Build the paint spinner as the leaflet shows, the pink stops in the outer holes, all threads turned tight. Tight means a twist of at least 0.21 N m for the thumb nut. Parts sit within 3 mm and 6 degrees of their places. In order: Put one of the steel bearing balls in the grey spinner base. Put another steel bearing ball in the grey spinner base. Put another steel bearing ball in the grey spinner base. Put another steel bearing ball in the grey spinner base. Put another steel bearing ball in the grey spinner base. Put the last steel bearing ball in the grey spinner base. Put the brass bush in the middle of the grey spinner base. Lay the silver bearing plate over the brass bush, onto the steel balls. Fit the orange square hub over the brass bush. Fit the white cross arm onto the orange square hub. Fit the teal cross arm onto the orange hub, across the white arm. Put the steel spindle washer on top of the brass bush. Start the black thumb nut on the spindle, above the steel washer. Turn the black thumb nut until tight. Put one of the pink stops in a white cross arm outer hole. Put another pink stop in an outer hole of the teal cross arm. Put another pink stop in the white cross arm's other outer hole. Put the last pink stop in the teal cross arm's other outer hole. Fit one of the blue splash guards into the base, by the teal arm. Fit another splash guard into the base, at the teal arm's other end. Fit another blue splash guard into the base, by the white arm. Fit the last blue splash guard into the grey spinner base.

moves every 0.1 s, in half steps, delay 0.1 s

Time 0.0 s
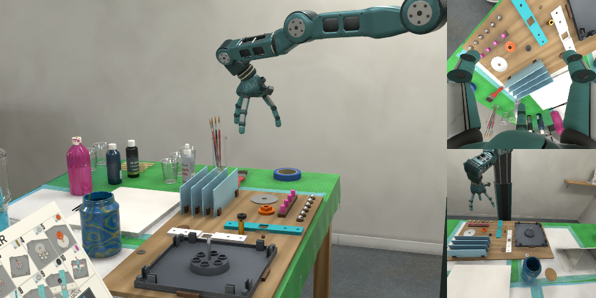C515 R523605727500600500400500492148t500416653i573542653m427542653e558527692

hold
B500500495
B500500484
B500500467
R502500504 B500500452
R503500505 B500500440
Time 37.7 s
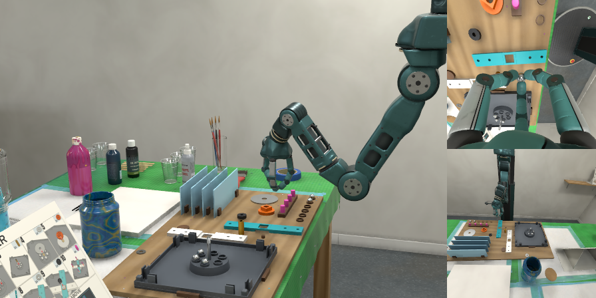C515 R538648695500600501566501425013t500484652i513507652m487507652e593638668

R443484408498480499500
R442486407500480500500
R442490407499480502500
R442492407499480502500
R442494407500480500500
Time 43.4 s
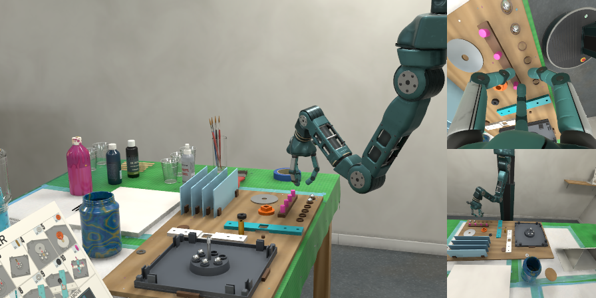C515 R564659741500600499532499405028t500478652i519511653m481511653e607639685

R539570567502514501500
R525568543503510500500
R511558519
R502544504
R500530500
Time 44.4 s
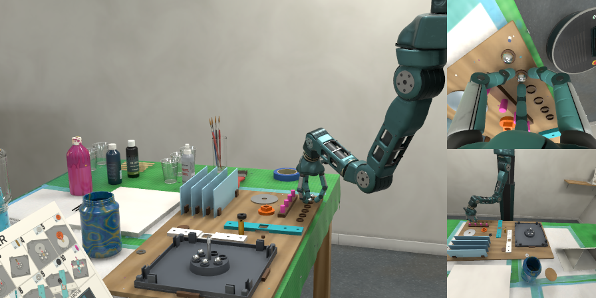C515 R574681758500600500520500402028t500478652i519511653m481511653e612640687

Rt500505500i495497500m505497500
hold
R500502500t500505500i495497500m505497500
Rt500505500i495497500m505497500
R500496500i495497500m505497500
R498476499t500502499i496498498m504498498
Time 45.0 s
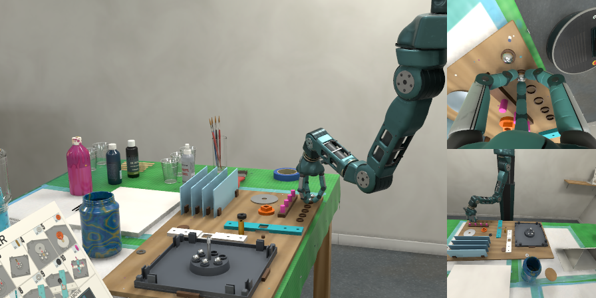C515 R574681758500600500520500402016t500484653i514508653m486508653e612640687

R497454495t500506496i491495494m509495494
R485430480500494500500t500509494i487493491m513492491
R470418461500490500500t500509495
R456424439500484500500i488493493m512493493
R449438426500482500500
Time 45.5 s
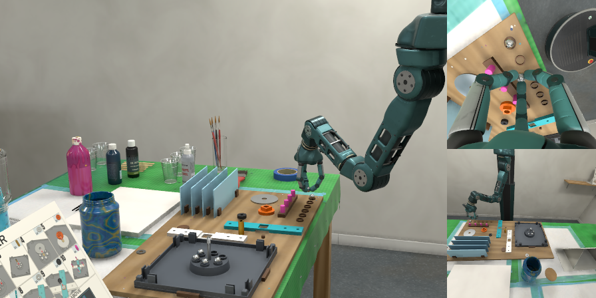C515 R571667754500600500523500403013t500485652i512507652m487507652e609639688

R444448419498480499500
R441454417497478500500
R438460414497478500500
R438466414498478499500
R438470411500478500500
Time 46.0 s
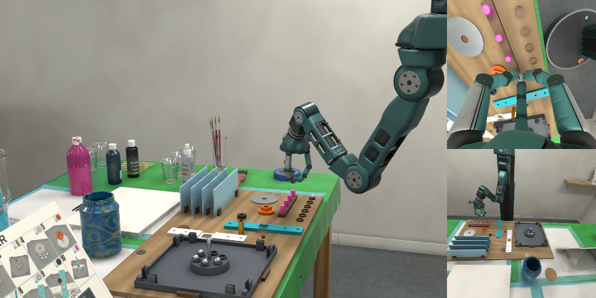C515 R556653733500600500541500409013t500485652i512507652m487507652e601638683

R438472411499478502500
R438476411499478502500
R438478411498478499500
R436480410498478499500
R436484410499478502500
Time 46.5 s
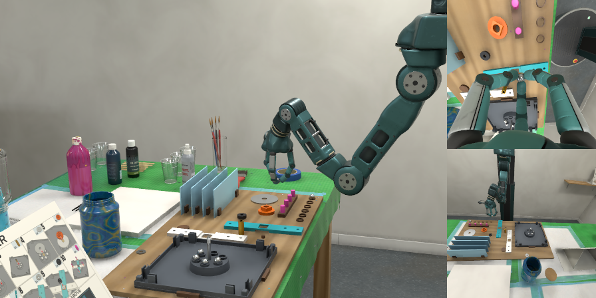C515 R540646709500600501559500419013t500485652i512507652m487507652e592636675

R435486409499476502500
R436488407500476500500
R436490410500478500500
R436494410499478502500
R435496409499476502500
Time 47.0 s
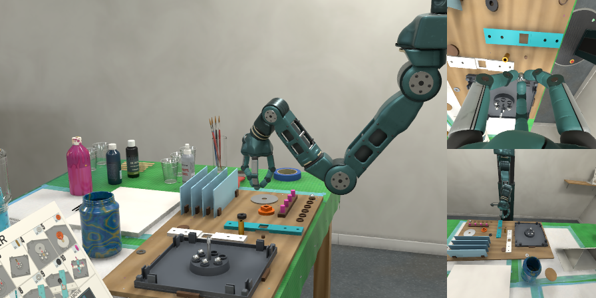C515 R523643685501600501575500433013t500485652i512507652m487507652e582631664

R436498407499476502500
R437504409499478502500
R437508409499478502500
R436514410499476502500
R437522413500478500500
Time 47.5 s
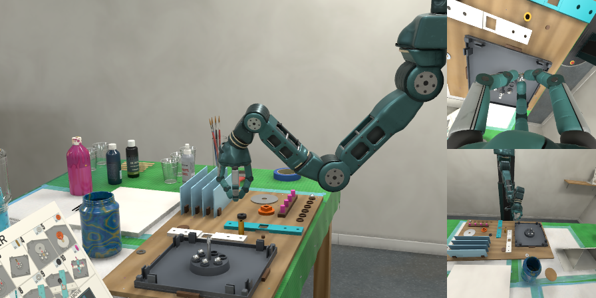C515 R505643660500600500587500451013t500485652i512507652m487507652e573625653

R441536417500480500500
R448552425499480502500
R465574448499486502500
R482590475499494502500
R495588493
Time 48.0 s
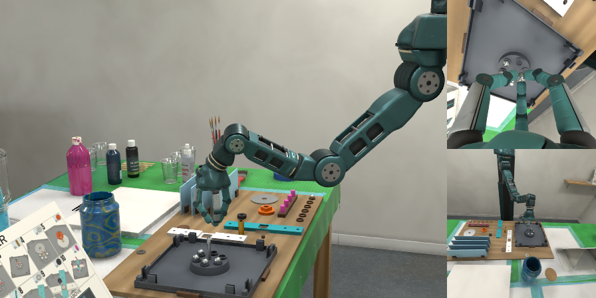C515 R491655640501600501594499467013t500485652i512507652m487507652e568619644

R499574502
R500554503
R500534503i489493493m511492493
R499516502i489492493m511492493
R502504501499500502500i489492493m511492493
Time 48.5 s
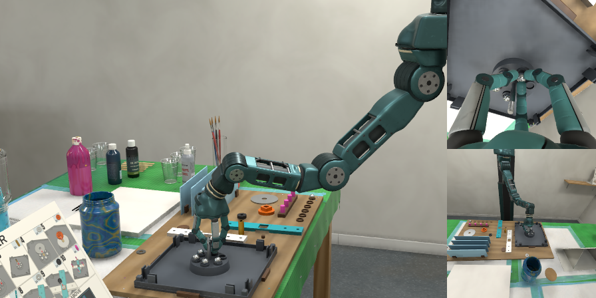C515 R490672639501600500595499468013t500485652i512507652m487507652e571622644

Ri489492494m511492494
Ri489492494m511492493
R500500500t500506497i492494495m509494495
R500502500t500502499i497498498m503498498
Rt500499500i501500500m499500500
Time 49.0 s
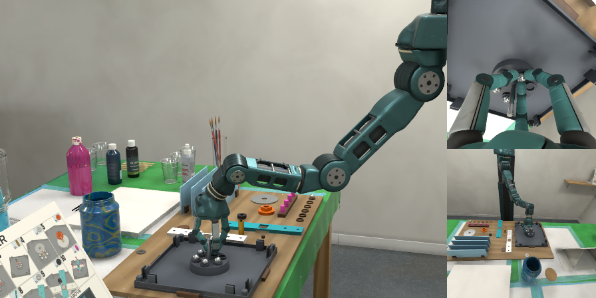C515 R490673639500600500595500468013t500485652i513507652m487507652e572623645

Rt500499500m499501500
R500496500t500498500i501501500m499501500
R500476500t500498500i502501500m498501500
R500452500t500496500i503502500m497502500
R500424500i504503500m496502500
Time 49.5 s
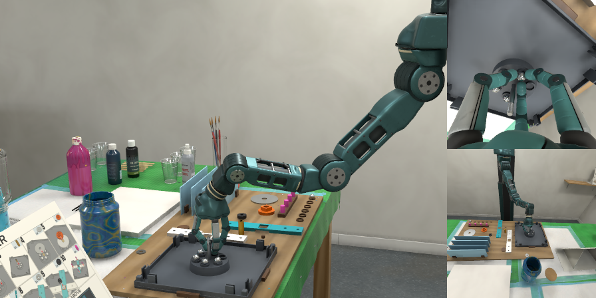C515 R490671639500600500595500468018t500482652i514508652m485509652e572622645

R503406505
R516406525500506500500t500498500m498501500
R532422549501514498500i502501500
R548444572501518498500t500499501
R558462585500522497500
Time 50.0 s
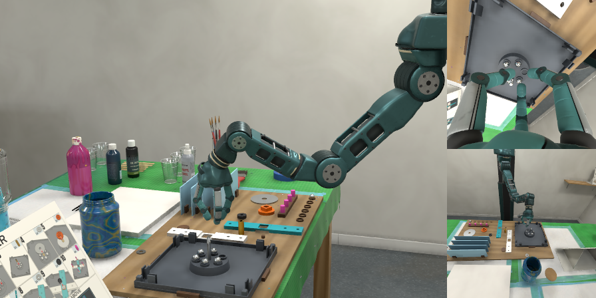C515 R494649644499600500593501464027t500478652i518511652m481511652e569620646

R561476590500524497500
R561482593501524498500
R563490594500524500500
R563496594500524500500
R563500594500524497500
